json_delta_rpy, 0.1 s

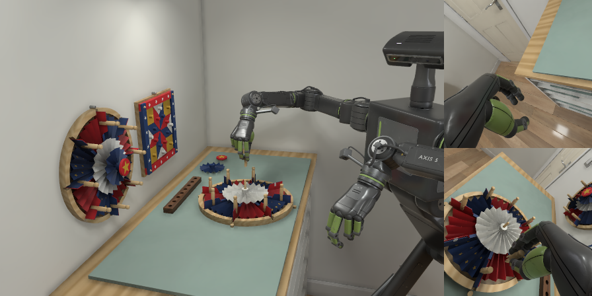R 423 -406 1002, 1 -1 -100, 66 75 0, 3, tips 15 37 124, 25 55 126, 6 53 124, -10 42 57, -22 42 51. L 419 220 1007, 1 1 -100, -97 -25 -1, 30, tips 15 -24 124, 24 -69 126, 6 -69 125, -10 -40 66, -22 -39 59. Base. Camera 926 898 1511, -28 -90 -32, -95 31 -3

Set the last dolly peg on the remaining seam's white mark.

{"right": {"position": {"x": -16.9, "y": 14.4, "z": -4.8}, "rotation": {"roll": 0.0, "pitch": 0.1, "yaw": 8.1}, "grip": 0.00}, "left": {"grip": 0.32}}
